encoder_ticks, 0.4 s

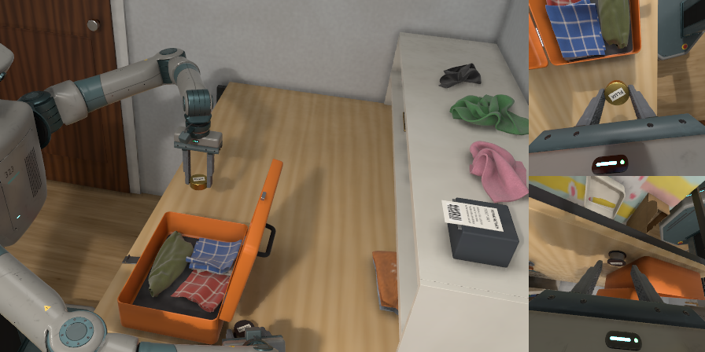R joints 78 34 -78 43 -49 90 -96, 734 -239 54, -16 77 -62, -98 -21 0, 68. L joints 101 44 -88 115 101 -95 -25, 540 210 162, 0 0 -100, -99 11 0, 54. Torso joints 589. Base. Camera 774 -1033 1068, -3 82 -57, 99 8 6
2931,2436,1156,2538,1492,3073,958,68,3194,2554,1045,3352,3191,967,1760,54,589,0,0,2048

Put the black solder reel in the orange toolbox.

2925,2436,1156,2549,1491,3063,962,68,3194,2554,1045,3351,3192,967,1760,48,589,0,0,2048
